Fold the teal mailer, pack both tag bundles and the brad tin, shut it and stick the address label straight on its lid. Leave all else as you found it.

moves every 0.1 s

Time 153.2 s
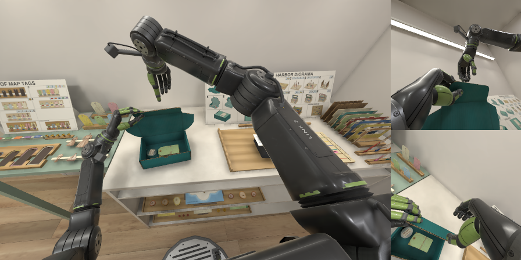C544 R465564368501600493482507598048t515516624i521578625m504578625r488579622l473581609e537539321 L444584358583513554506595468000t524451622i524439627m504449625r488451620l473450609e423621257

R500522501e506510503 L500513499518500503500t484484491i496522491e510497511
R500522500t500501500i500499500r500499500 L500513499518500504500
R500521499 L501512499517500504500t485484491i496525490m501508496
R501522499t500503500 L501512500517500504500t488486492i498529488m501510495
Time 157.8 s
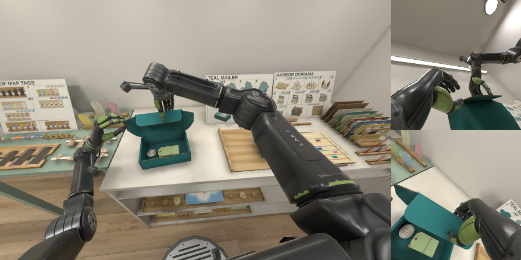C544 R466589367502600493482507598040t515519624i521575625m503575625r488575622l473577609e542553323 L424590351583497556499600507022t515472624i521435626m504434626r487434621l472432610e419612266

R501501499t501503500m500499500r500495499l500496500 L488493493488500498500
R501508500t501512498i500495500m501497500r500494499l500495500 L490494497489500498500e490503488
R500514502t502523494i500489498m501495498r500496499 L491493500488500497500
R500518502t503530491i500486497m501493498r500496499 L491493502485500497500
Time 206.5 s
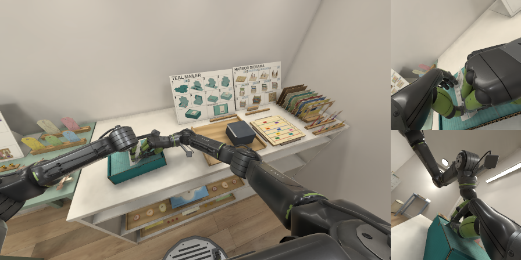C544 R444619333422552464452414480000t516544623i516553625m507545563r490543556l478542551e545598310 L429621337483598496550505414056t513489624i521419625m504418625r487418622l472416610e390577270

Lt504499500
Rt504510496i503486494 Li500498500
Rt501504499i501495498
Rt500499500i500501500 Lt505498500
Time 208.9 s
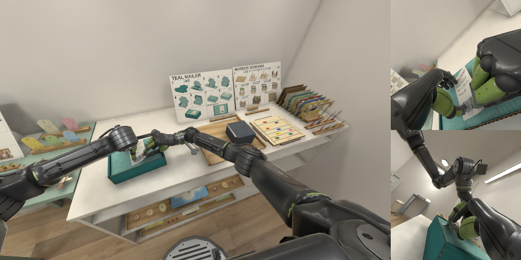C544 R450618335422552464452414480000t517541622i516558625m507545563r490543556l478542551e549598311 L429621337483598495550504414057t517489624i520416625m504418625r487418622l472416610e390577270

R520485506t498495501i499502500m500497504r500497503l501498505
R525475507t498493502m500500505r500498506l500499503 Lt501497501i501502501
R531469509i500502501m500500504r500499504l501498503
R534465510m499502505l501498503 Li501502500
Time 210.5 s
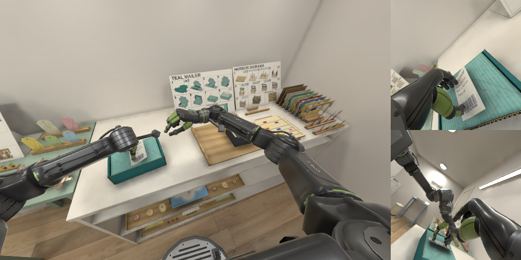C544 R476592343422552464453414480004t515533624i516561626m506543574r490540566l478539560e574586315 L429622337483598496550505414053t515487624i521418625m504419625r487418622l472416610e390577270

Lt500500501
hold
hold
L498505497498500499500
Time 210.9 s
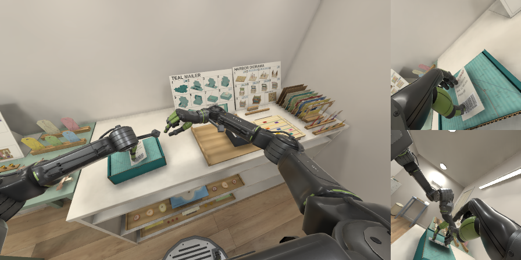C544 R475592343422552464453414480004t515533624i516561626m506543574r490540566l478539560e573586315 L429621337483598495551505414053t515486624i521418625m504419625r487418622l472416610e390577270

L497502498497501494500
L496499498495503490500
L495497499492504487500t500502500i500500501m500499500
L497498500492504486500
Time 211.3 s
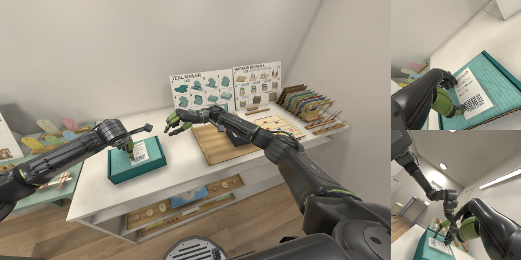C544 R475592343422552464453414480004t515533624i516561626m506543574r490540566l478539560e574586315 L429620337498599488547490412054t515488625i521418626m504418625r487418622l472416610e388576267

L498499500494503488500
L501501503495502491500
L504503512i501499500
L509504509i502498500
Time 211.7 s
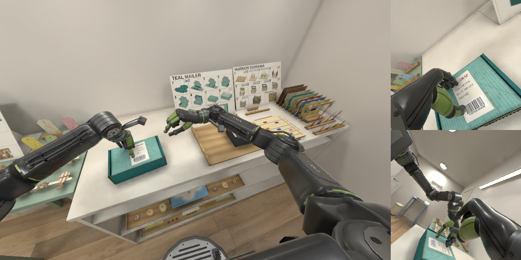C544 R475592343422552464452414480004t515533624i516561626m506543574r490540566l478539560e574586315 L430620341508598484543482412053t515489625i520422625m504419625r487418622l472416610e388576267

L513503492499501500500
L515502475i502495500
R500499498 L515501467i501498500
L514499466
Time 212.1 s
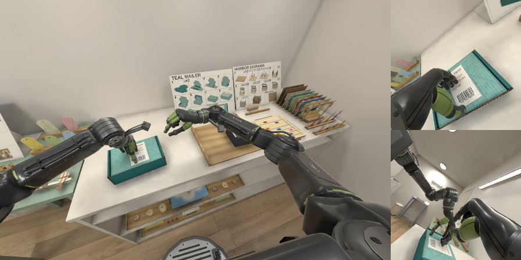C544 R475592343422552464453414480004t515533624i516561626m506543574r490540566l478539560e574586315 L435620331508598484543482411057t515489625i522416625m504418625r487418622l472416610e387577265

R500499498500501500500 L515498467
L517496475i499501500
L521497490i499502500
L521499505
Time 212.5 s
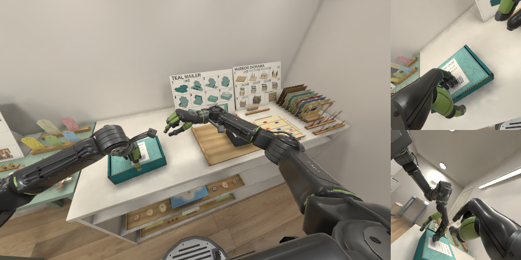C544 R475592343422552465452414480004t515533624i516561626m506543574r490540566l478539560e574587315 L443619324508598483543481412056t515489625i521417625m504418625r487418622l472416610e388579265

L517501514
L508501520
L497501526
L489501529
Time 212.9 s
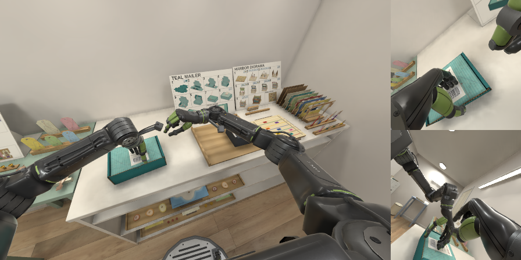C544 R475592343422551465452414480004t515533624i516561626m506543574r490540566l478539560e574587314 L445620332508598482543481412055t515489625i521418625m504418625r487418622l472416610e393579271

L486501529
L486502528
L488504526i500496500
L491505519i500494500
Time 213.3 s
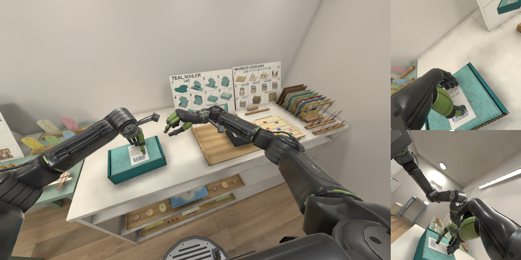C544 R475592343422552465452414480004t515533624i516561626m506543574r490540566l478539560e574587315 L439620346508598483543481411051t515489625i521424625m504421625r487418622l472416610e395578275

L495505509i500492501
Li500491501m500495501
Li501489501
Li501488501m500494501
L499495499i501487501
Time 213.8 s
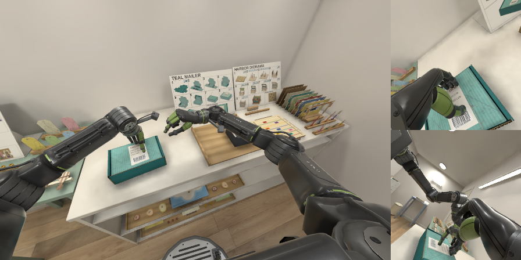C544 R475592343422552465452414480004t515533624i516561626m506543574r490540566l478539560e574587315 L438620348508598484543482411052t515489625i521424625m504420625r487418622l472416610e396578275

L499487499i501486501m500494502
L500479493i500494500m500499501
L502471480i500504500m500502500
L502469468i499507500m500503499
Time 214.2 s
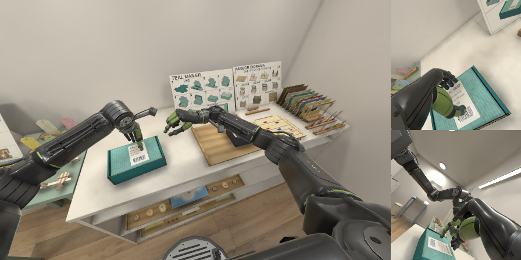C544 R475592343422551465452414480004t515533624i516561626m506543574r490540566l478539560e574586314 L439612344508598483543481412060t515489625i522412626m504416626r487418622l472416610e395575274

L502474459
L502479457
L502481456e483487485
L503483461e482479486
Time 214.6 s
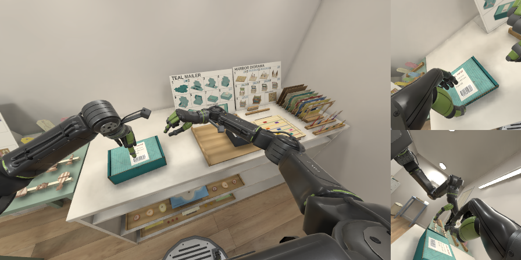C544 R475592343422552465452414480004t515533624i516561626m506543574r490540566l478539560e574587314 L440603327508598484543482411056t515489625i521417626m504418625r487418622l472416610e388571268

L502487468e486476489
L502491478e490483492
L501495489
hold
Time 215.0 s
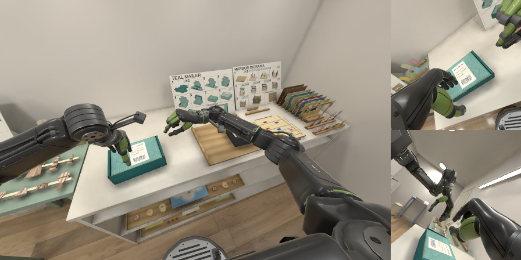C544 R475592343422552465452414480004t515533624i516561626m506543574r490540566l478539560e574587315 L440599317508598483543481412056t515489625i521417626m504418625r487418622l472416610e384564265

hold
hold
hold
hold
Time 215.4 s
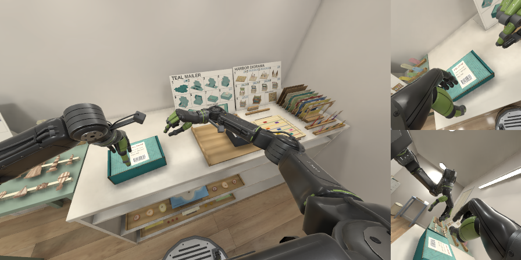C544 R475592343422552465452414480004t515533624i516561626m506543574r490540566l478539560e574587314 L440599317508598482543481412056t515489625i521417626m504418625r487418622l472416610e384564265

hold
hold
hold
hold
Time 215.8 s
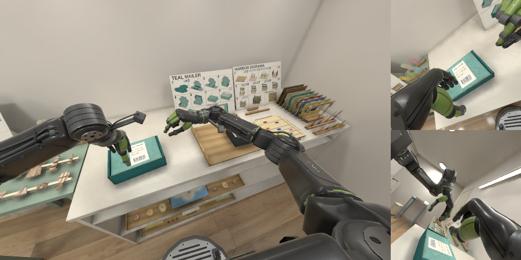C544 R475592343422552465452414480004t515533624i516561626m506543574r490540566l478539560e574586314 L440599317508598483543481412056t515489625i521417626m504418625r487418622l472416610e384564265

hold
hold
hold
hold
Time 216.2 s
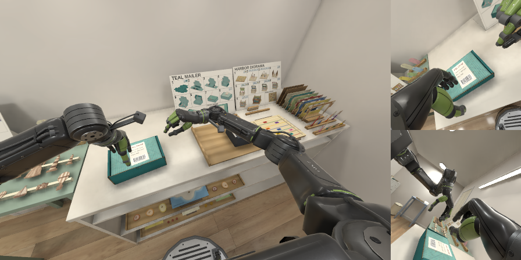C544 R475592343422552465452414480004t515533624i516561626m506543574r490540566l478539560e574587314 L440599317508598482543481412056t515489625i521417626m504418625r487418622l472416610e384564265

done
